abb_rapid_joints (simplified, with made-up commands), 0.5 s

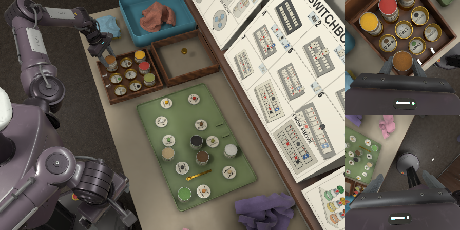R joints 170 23 -120 114 -67 68 -157, 334 -80 490, 0 0 -100, -48 -88 0, 110. L joints 66 123 -119 80 -27 37 43, 103 687 74, 36 -11 -93, -30 -95 0, 51. Torso joints 794. Base. Camera 503 -262 1327, -5 48 -87, 99 12 1
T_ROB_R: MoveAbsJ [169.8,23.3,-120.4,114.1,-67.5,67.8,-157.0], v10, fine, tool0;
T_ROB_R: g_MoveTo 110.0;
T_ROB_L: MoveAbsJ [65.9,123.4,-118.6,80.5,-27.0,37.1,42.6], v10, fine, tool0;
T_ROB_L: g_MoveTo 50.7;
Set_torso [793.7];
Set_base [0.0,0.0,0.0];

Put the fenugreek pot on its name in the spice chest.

T_ROB_L: MoveAbsJ [66.0,123.0,-118.6,79.9,-27.1,37.4,42.7], v10, fine, tool0;
T_ROB_L: g_MoveTo 41.0;
